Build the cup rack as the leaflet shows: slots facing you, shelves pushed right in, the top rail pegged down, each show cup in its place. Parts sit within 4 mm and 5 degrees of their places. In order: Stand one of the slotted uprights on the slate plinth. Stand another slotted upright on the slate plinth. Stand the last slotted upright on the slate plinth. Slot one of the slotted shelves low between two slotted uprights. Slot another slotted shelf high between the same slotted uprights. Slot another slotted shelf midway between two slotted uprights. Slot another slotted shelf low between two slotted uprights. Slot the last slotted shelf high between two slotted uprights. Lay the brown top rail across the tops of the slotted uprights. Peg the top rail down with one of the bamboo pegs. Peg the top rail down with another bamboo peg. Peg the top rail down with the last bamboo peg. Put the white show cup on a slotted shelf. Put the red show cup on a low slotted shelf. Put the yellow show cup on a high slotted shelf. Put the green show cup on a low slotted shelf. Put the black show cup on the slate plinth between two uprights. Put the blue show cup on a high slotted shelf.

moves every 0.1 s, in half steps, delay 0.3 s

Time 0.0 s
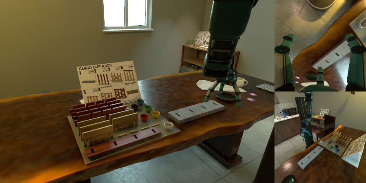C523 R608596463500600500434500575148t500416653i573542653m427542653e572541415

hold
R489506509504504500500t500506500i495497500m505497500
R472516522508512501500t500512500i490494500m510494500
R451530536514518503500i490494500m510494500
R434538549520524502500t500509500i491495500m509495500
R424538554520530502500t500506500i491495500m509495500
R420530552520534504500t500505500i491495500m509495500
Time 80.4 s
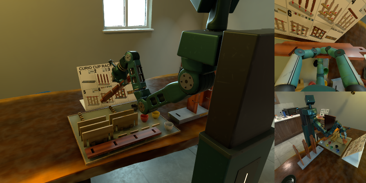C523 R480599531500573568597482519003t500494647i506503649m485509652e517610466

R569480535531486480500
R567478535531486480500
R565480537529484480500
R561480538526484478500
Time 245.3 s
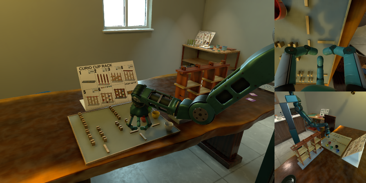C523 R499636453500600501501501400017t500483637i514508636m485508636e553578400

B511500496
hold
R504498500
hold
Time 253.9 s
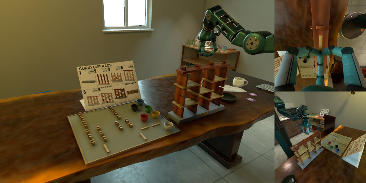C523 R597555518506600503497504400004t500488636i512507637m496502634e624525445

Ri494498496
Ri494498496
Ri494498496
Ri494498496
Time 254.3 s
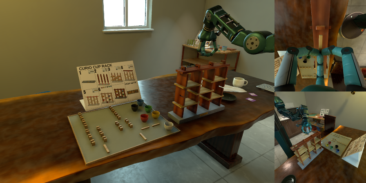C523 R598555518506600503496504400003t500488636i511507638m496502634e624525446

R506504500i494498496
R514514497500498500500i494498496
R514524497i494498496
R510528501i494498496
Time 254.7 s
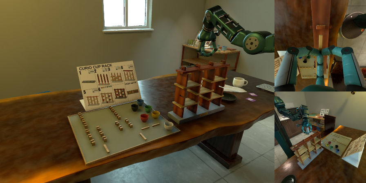C523 R598555518506600503496504400003t500488636i511507638m496502634e624525446

R506520504i494498496
Ri494498496
Ri494498496
Ri494498496
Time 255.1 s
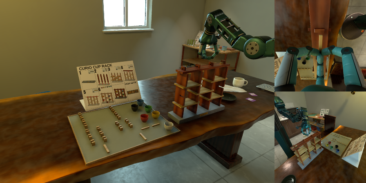C523 R601560518506600503497504400003t500488636i511507638m496502634e626530445

Ri494498496
R500500500i494498496
Ri494498496
Ri494498496
Ri494499496
Ri494499496
Ri494499496
Ri494499496
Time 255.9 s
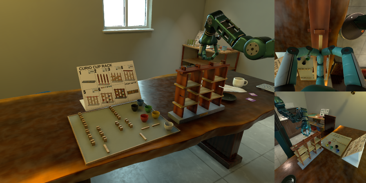C523 R601561518506600503497504400003t500488636i511507638m496502634e626530445

Ri494499496
R498500500498500504500t500503498i494499497
R498502500495498510500i495499497m499500500
R496502500489496517500i495499497
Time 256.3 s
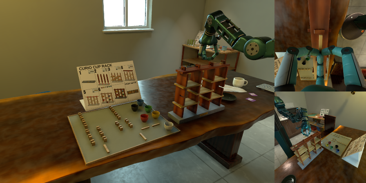C523 R601561518506600503497504400003t500488636i511507637m496502634e626530445

R496504500488496523500i495499498m499501501
R496514500490498521500t500502499i496499498
R498528498493498513500i496499497
R498534498i496499497
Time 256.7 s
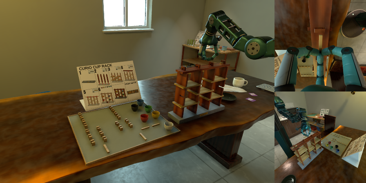C523 R600561518497600498499498400004t500488636i511507637m495503634e629529447

R498534500498500502500i496499497
R500526500i496500498
R502514500i496500498
R504504502i496500498
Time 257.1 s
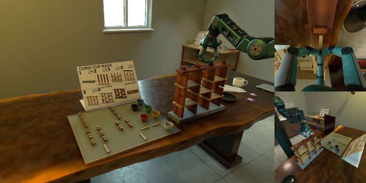C523 R599567517489599494501494400004t500487637i511507637m495503634e631532447

R506500504i496500498
R508500503i496500498
R508500505i496500498
R506500504i496500498
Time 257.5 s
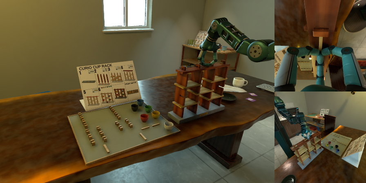C523 R600570518489599493500493400004t500487637i511507637m495503634e632533447

R504498502i496500498
Ri496500498
Ri496500498
Ri496500498
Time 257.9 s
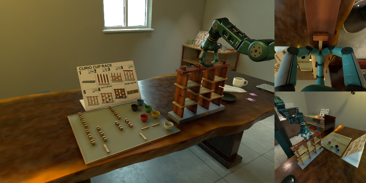C523 R601569519489599493500493400004t500487637i511507637m495503634e633533448

Ri496500498
Ri496500498
Ri496500498
Ri496500498
Ri496500498
Ri497500498
Rt500501499i498500499
Rt500499500i501500500
Rm499501500
Rt500498500i502501500m498501500
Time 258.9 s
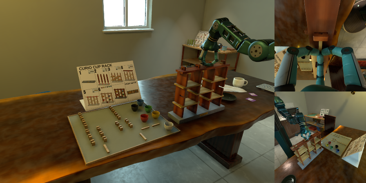C523 R601569519489599493500493400004t500487637i511507637m495503634e633533448

Rt500495500i504503500m492505501
Rt500497500i503502500
Rm493504502
Rt500501499i499500499m497502501
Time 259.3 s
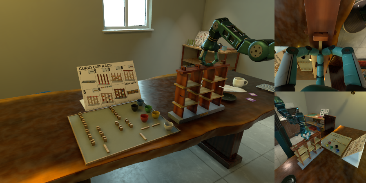C523 R601569519489599493500493400009t500485637i513508637m493504635e633533448

R504500502502500498500t500495500i504502499m494503501
R508500505505502492500t500490500i508505499m491505500
R513502507505502490500m491505500
R513502507505502490500
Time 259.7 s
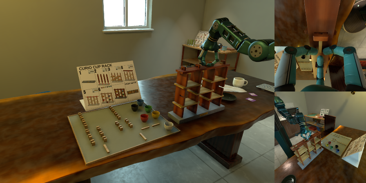C523 R602569519489599494500494400017t500483636i515509637m486508636e633533448

R513502507507502489500
R512502505507502489500t500501500i499500501m500500501
R508502503t500496500i504502500m496502500
R504500502
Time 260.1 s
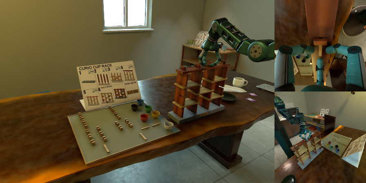C523 R604570521497600499498499400036t500474637i523513636m477513636e632534447

hold
Rt500498500m498501500
hold
hold
